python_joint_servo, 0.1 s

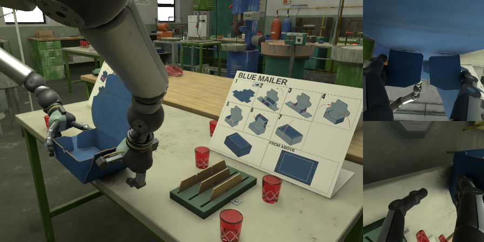R joints 80 66 -115 106 -37 6 38, 450 -261 828, 7 46 -89, 1 89 46, 59, tips 0 -1 140, 23 76 146, 0 76 145, -23 76 146. L joints 59 50 -105 90 -15 32 -50, 462 85 824, -2 -88 -48, 100 -1 -1, 126, tips 0 88 137, 23 -80 143, 0 -81 142, -23 -88 138. Torso joints 791. Base. Camera 99 -822 1220, 65 68 -33, 72 -69 -1
right.servo_j([1.392, 1.151, -2.014, 1.847, -0.654, 0.113, 0.657])
right.gripper.move(0.059)
right.move_thumb(0.000, -0.001, 0.140)
right.move_index(0.023, 0.076, 0.146)
right.move_middle(0.000, 0.076, 0.145)
right.move_ring(-0.023, 0.076, 0.146)
left.servo_j([1.037, 0.877, -1.830, 1.570, -0.254, 0.557, -0.879])
left.gripper.move(0.126)
left.move_thumb(0.000, 0.088, 0.137)
left.move_index(0.023, -0.080, 0.143)
left.move_middle(0.000, -0.081, 0.142)
left.move_ring(-0.023, -0.088, 0.138)
torso.move(0.791)
base.move(0.000, 0.000, 0.000)

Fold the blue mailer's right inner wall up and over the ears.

right.servo_j([1.402, 1.125, -1.988, 1.893, -0.657, 0.107, 0.717])
right.move_index(0.023, 0.077, 0.146)
right.move_ring(-0.023, 0.077, 0.146)
left.move_thumb(0.000, 0.086, 0.138)
left.move_index(0.023, -0.081, 0.142)
left.move_middle(0.000, -0.080, 0.143)
left.move_ring(-0.023, -0.087, 0.139)
